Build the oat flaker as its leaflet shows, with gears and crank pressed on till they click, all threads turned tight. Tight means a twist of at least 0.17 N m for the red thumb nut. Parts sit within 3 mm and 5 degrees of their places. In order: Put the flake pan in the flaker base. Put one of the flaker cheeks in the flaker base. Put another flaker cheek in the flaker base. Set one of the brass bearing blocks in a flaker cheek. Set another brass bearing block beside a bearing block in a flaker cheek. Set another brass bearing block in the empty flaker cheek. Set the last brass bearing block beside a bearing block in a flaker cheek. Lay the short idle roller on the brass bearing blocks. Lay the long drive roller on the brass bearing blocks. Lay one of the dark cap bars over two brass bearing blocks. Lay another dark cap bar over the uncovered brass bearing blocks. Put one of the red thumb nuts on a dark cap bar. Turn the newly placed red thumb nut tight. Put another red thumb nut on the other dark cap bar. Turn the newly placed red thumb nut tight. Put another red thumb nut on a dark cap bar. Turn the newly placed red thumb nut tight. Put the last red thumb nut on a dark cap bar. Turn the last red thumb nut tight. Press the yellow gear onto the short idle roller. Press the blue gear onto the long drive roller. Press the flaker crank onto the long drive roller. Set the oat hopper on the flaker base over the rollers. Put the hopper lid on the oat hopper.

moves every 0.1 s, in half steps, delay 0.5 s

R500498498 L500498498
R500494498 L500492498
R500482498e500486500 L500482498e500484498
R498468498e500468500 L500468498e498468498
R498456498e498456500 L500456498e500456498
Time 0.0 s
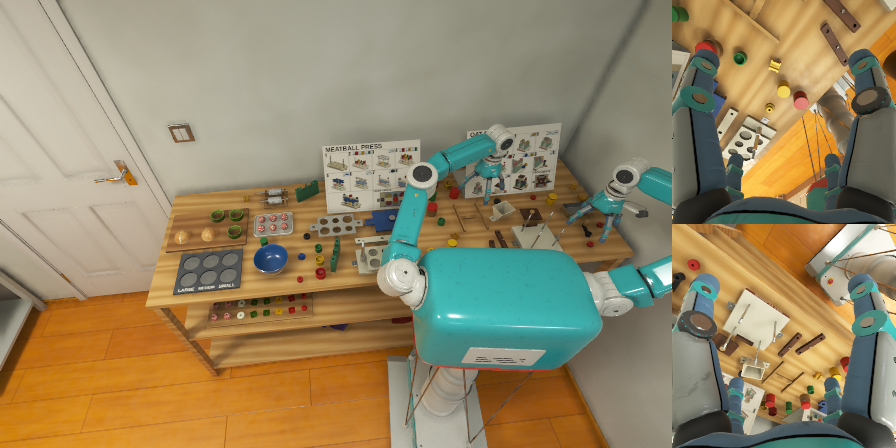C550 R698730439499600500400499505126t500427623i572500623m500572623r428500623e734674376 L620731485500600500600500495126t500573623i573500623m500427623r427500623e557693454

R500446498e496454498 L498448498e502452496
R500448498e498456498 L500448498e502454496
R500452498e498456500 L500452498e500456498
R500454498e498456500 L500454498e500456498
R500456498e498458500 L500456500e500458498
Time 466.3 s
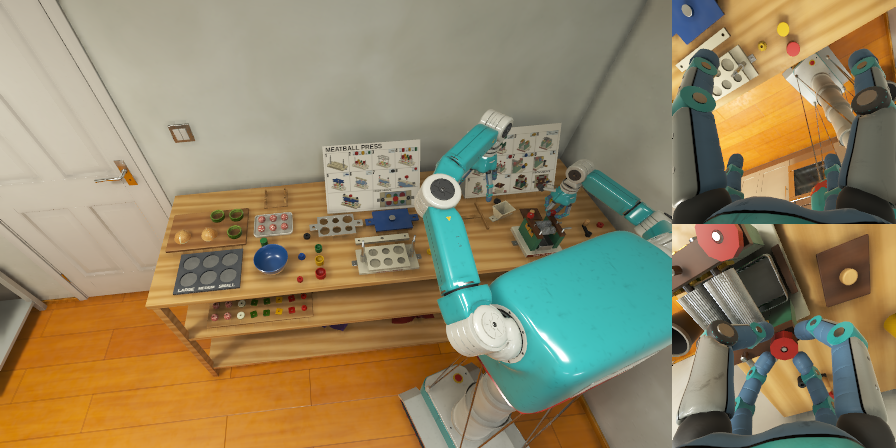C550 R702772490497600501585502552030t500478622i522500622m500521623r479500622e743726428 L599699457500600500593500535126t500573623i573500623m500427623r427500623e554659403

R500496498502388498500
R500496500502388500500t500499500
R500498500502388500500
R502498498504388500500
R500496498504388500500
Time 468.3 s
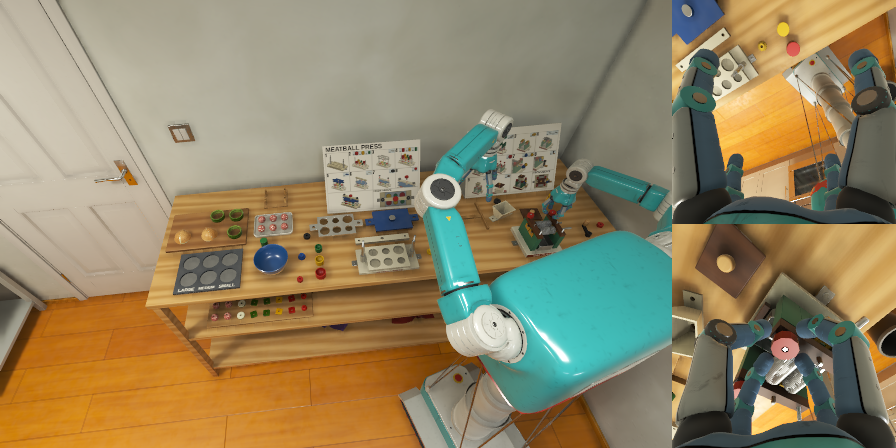C550 R702772490497600502505502400034t500476623i524500623m500524623r477500623e748708432 L599699457500600500593500535126t500573623i573500623m500427623r427500623e554659403

hold
Rt500503500i496500500m500497500r504500500
R502498498500502500500t500504500m500496500r505500500
Ri495500500
R500498500500504500500t500504500i495500500m500496500r505500500
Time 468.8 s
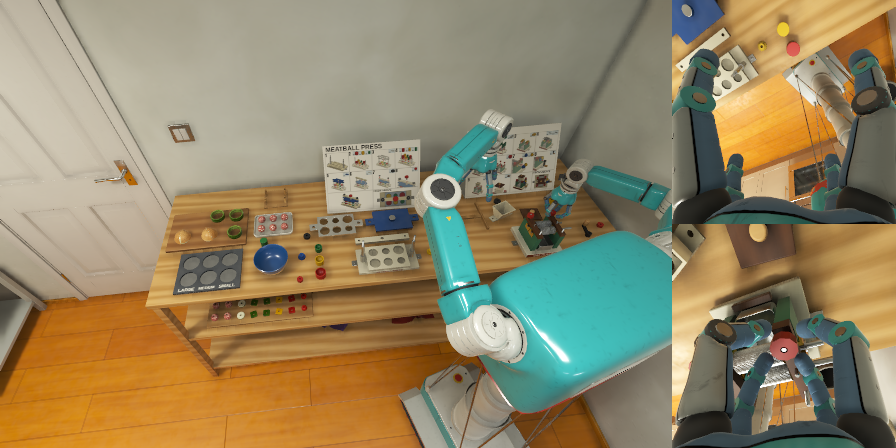C550 R702772490497600501553503415034t500476623i524500623m500524623r477500623e748707432 L599699457500600500593500535126t500573623i573500623m500427623r427500623e554659403

R500498500500512500500t500504500i495500500m500496500r505500500
R500496498500526500500t500504500i495500500m500496500r501500500
R500496498500562500500t500504500i495500500m500501500r500500499
R500498498498594502500t500501500i498500499m500498499r504500499
R500498498498608502500t500508496i486500493m500486493r515500493
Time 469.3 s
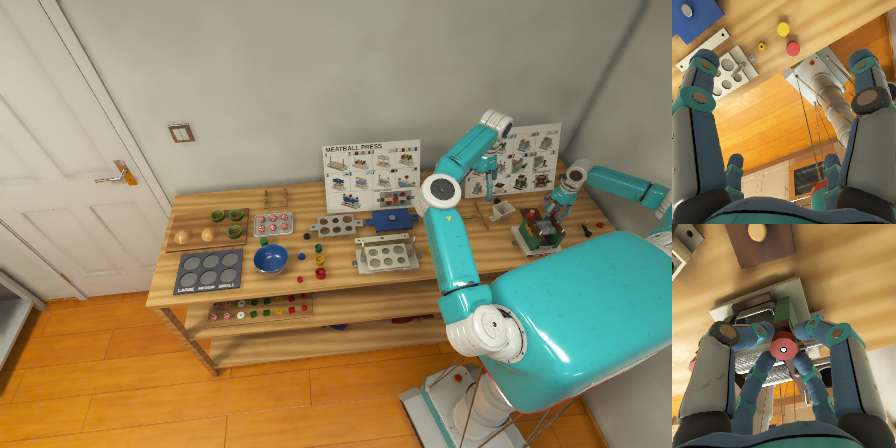C550 R702772490497600501552503415028t500480623i520500623m500521623r480500623e748707432 L599699457500600500593500535126t500573623i573500623m500427623r427500623e554659403

R500498498496612502500t500513492i477500486m500477488r524500487
R500498498496614502500t500514492i477500486m500478488
R500496498498614500500
R500496498498614500500t500512493
R500496498498612502500
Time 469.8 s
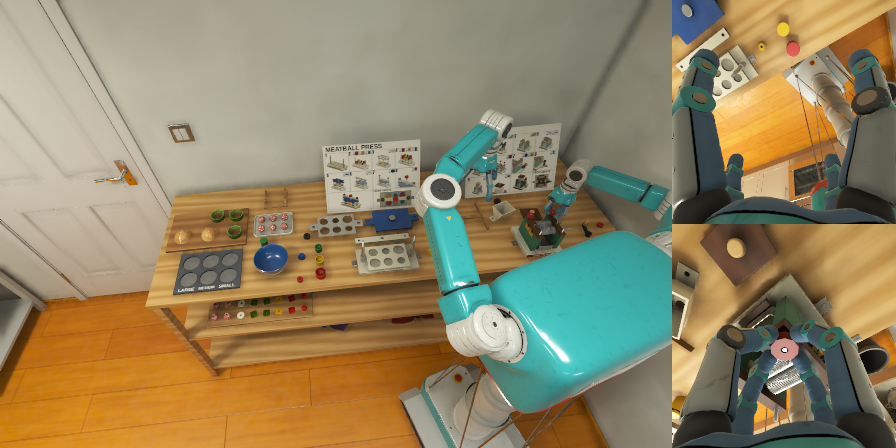C550 R702772490497600502510502401022t500484623i517500624m500519623r482500623e748708432 L599699457500600500593500535126t500573623i573500623m500427623r427500623e554659403

R500496498498612502500e498506500
R498496498498614500500
R498496500496614500500
R500496500498612502500t500513493i476500485m501479488r523500487
R500496500498612502500t500515491i474500482m501476485r525500484
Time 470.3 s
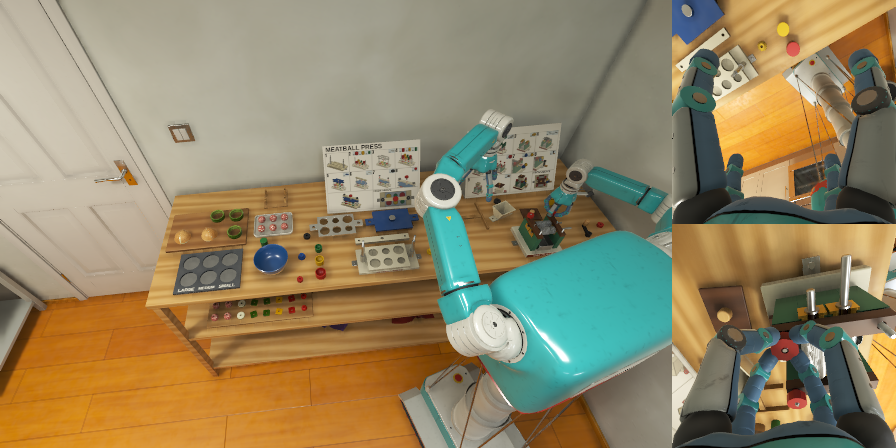C550 R702772490497600501418498443018t500486622i515500623m500517622r484500623e748712431 L599699457500600500593500535126t500573623i573500623m500427623r427500623e554659403

R500498500498614502500t500517490i471500480m501473483r528500482
R500498500498614502500t500518489i470500478m501472482r529500480
R500496500498614502500m501472482
R500498500498614500500m501473482
R500498500498612500500
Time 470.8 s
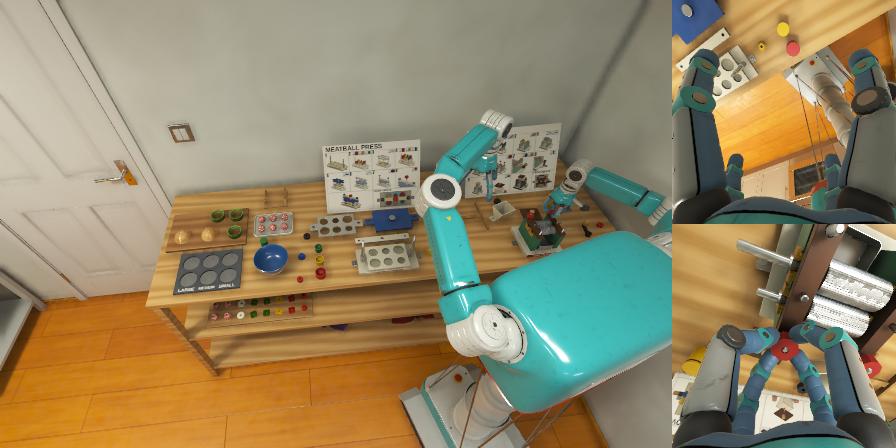C550 R702772489497600501410497543018t500486622i515500623m500517622r485500622e747714431 L599699457500600500593500535126t500573623i573500623m500427623r427500623e554659403

R500496500498612502500
R502496500498614502500m501473482r529499480
R502498500498614502500m501473482r529499480
R502498500498612500500i470499478m502473482r529499480e492516497
R502498500496612500500i470499478m502473482r529499480
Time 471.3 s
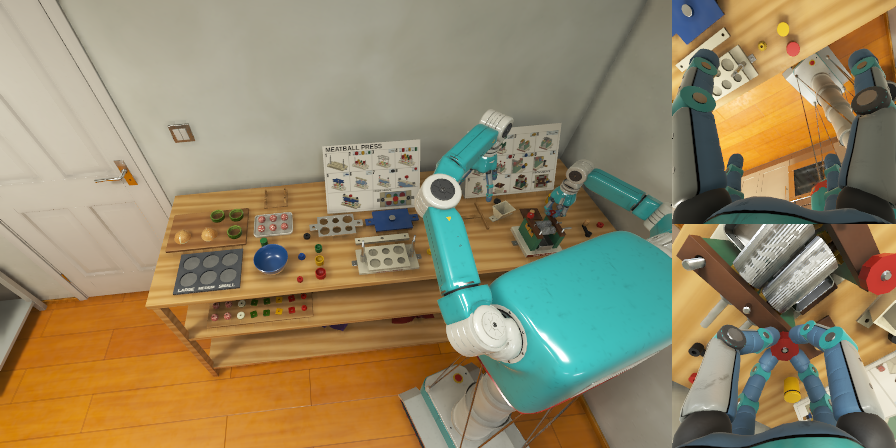C550 R702772489497600501495498600017t500486622i515500623m500516622r485500622e746719429 L599699457500600500593500535126t500573623i573500623m500427623r427500623e554659403

R502498500496614502500i470499478m502473482r529499480
R502498498498614502500i470499478m502473482r529499480
R502498498498614500500i470499478m502473482r529499480
R502498498498612500500t500513493i477499486m502480489r522499487
R502498496498604500500t500512493i478499486m502481490r521499488
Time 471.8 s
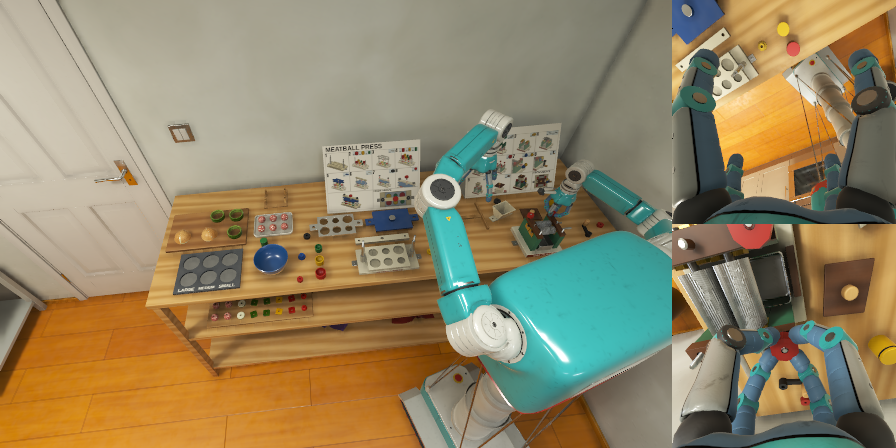C550 R702772490497600502584502554017t500486622i515500623m500516622r485500622e743725428 L599699457500600500593500535126t500573623i573500623m500427623r427500623e554659403

R502498496498566500500i478499486m502481490r521499488
R502498496498524500500t501514492i475499484m502478488r524499486
Rt501517490i472499481m502476485r527499483
Rt501518488i470499478m502473482r529499479
Rt500514492i476499485m502479488r523499486
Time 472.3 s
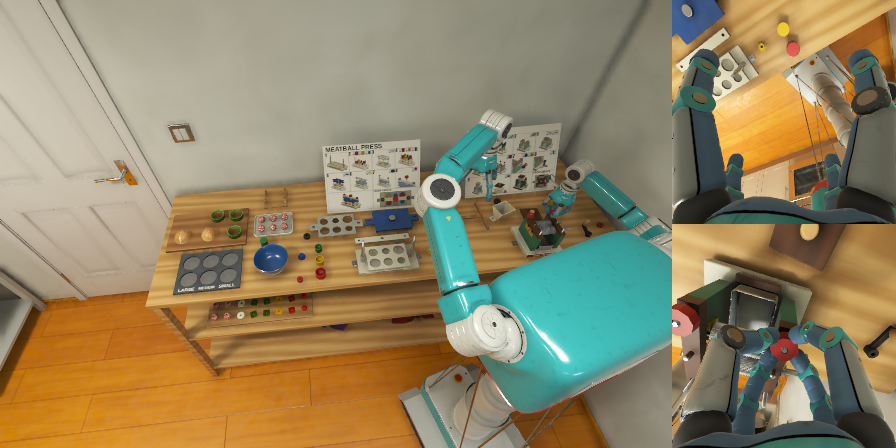C550 R702772490496600502588504452017t500485622i515500623m500516622r485500622e739732427 L599699457500600500593500535126t500573623i573500623m500427623r427500623e554659403

Rt500505498i491500496m501492497r508500496
R502498496500494500500t500499500i501500500m500501500r499500500
R502498496500480500500t500498500i502500500m500502500r498500500
R502498496502462500500t500497500i503500500m500503500r497500500
R500498498502430500500t500496500i504500500m500504500r496500500e518478505
R500498498502402500500
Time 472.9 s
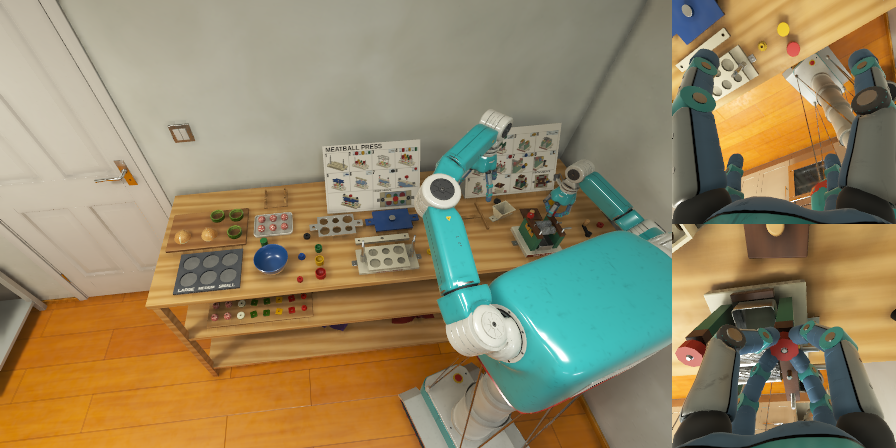C550 R702772490496600501570503428017t500485622i515500623m500516622r485500622e737734426 L599699457500600500593500535126t500573623i573500623m500427623r427500623e554659403

R500496498504390500500m500502500
R500496500504388500500t500499500i503500500m500502500r498500500
R500496500502388500500t500498500r498500500
R500496500502390500500
R502496498504390500500m500501500
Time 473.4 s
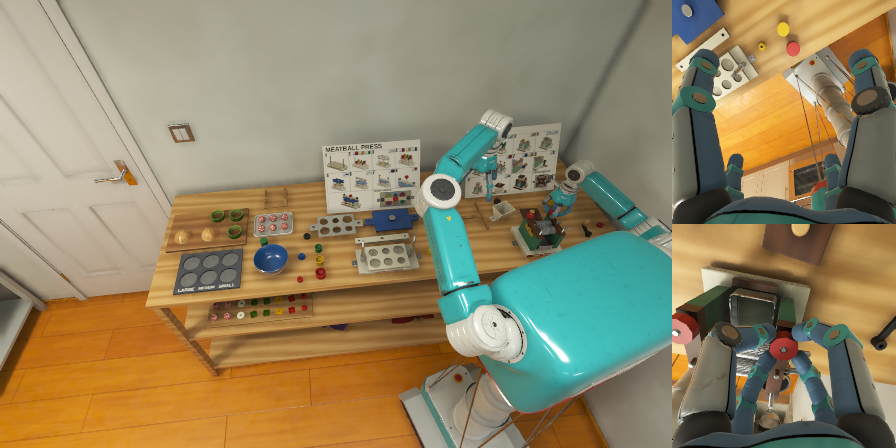C550 R702772490497600501592503461026t500480622i519500623m500520622r481500623e739732427 L599699457500600500593500535126t500573623i573500623m500427623r427500623e554659403

R502496498504388500500t500499501m500501501r499500500
R500496498502388500500
R500496500502388498500
R500498500504388498500
R500498498502388500500
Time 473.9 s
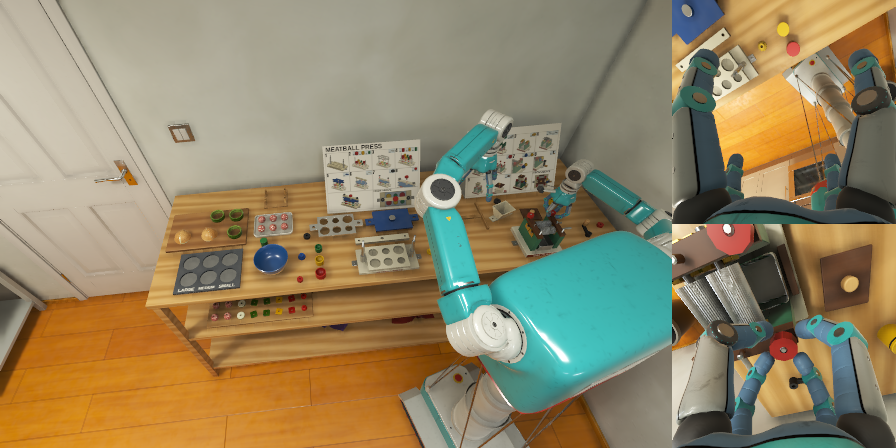C550 R702772490497600501580502560031t500478622i523500623m500522622r478500623e743725428 L599699457500600500593500535126t500573623i573500623m500427623r427500623e554659403

R500496498502388500500
R500496498502388500500
R502496500504388500500
R502498500504388500500
R500498498502388498500
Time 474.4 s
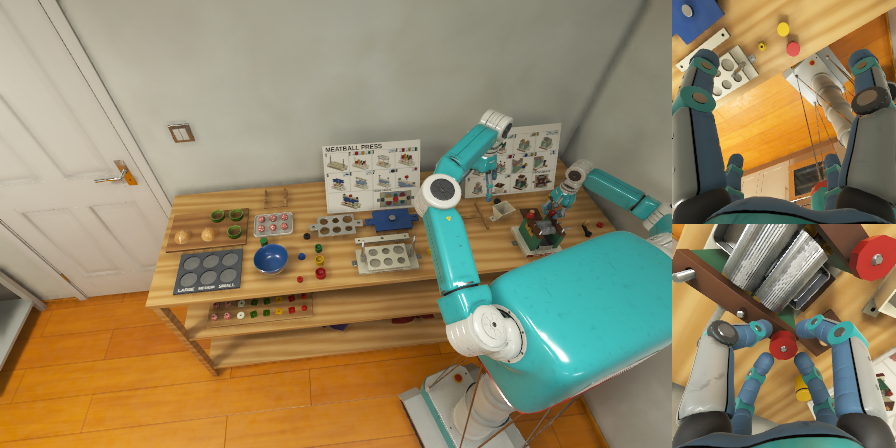C550 R702772490497600502487498599033t500477623i523500623m500523623r477500623e746719429 L599699457500600500593500535126t500573623i573500623m500427623r427500623e554659403

R500496498502388498500
R500496498502388500500
R500496500504388500500
R502498500504388498500
R500498498502388498500
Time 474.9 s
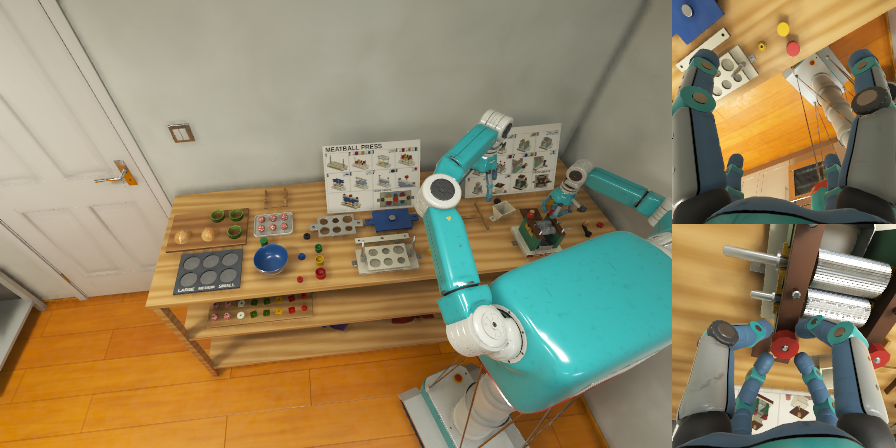C550 R702772490496600502407496537033t500477623i523500623m500523623r477500623e747715430 L599699457500600500593500535126t500573623i573500623m500427623r427500623e554659403

R500496498502388500500
R502496498504388500500
R502498498504388500500
R500498498502388498500
R500496498502388498500
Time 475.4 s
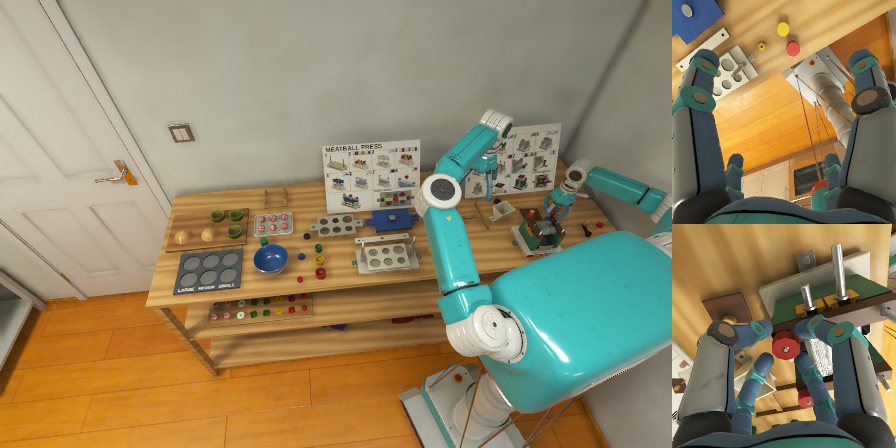C550 R702772490497600501422498438033t500477623i523500623m500523623r477500623e748711432 L599699457500600500593500535126t500573623i573500623m500427623r427500623e554659403

R500496500502396500500
R500498500502436500500
R502498498502478500500
hold
R502496498500500500500
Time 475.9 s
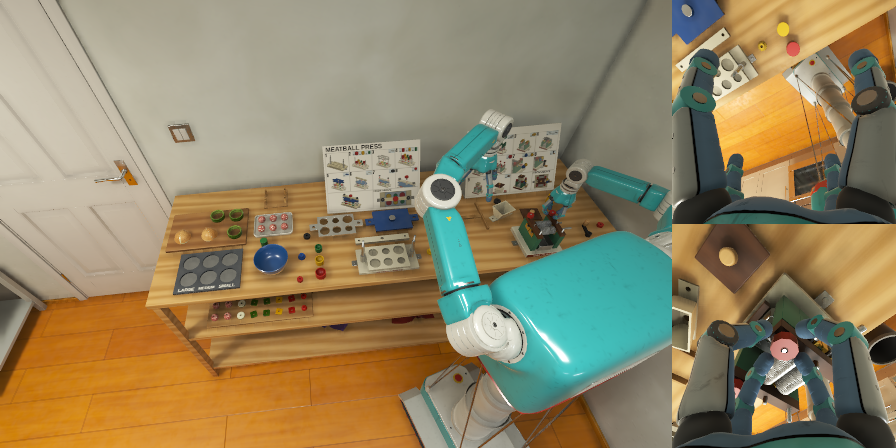C550 R702772490497600501516502401033t500477623i523500623m500523623r477500623e748708432 L599699457500600500593500535126t500573623i573500623m500427623r427500623e554659403

hold
R500498498t500505500i496500500m500495500r503500500
R500498498t500506500i495500500r504500500
Rm500494500r504500500
Rt500506500i495500500m500494500r504500500
R500498498500504500500t500506500i495500500m500496500r504500500
R500498498500512500500t500501499i495500500m500499499r505500500
